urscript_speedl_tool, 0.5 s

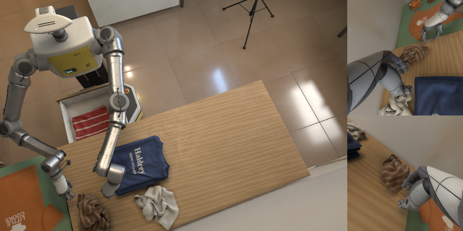R -601 1584 78, 8 98 -16, 34 -18 -92, 37, tips 14 24 134, 25 77 136, 7 78 135, -12 78 131. L -321 1427 94, 11 99 13, 64 -17 75, 44, tips 14 -20 134, 25 -81 135, 7 -81 135, -12 -82 132. Base. Camera 2459, 0 94 33, 100 0 0

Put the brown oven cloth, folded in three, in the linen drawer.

speedl(in_tool([0.036, 0.053, 0.042, 0.22, -0.09, 0.51]), a=5) # right
rq_move(162) # right
set_thumb([0.000, 0.000, 0.000]) # right
set_index([0.000, 0.000, 0.000]) # right
set_middle([0.000, 0.000, 0.000]) # right
set_ring([0.000, 0.000, 0.000]) # right
speedl(in_tool([-0.001, 0.000, 0.000, 0.00, 0.00, 0.00]), a=5) # left
rq_move(146) # left
set_thumb([0.000, 0.000, 0.000]) # left
set_index([0.000, 0.000, 0.000]) # left
set_middle([0.000, 0.000, 0.000]) # left
set_ring([0.000, 0.000, 0.000]) # left
set_base([0.000, 0.000, 0.000])
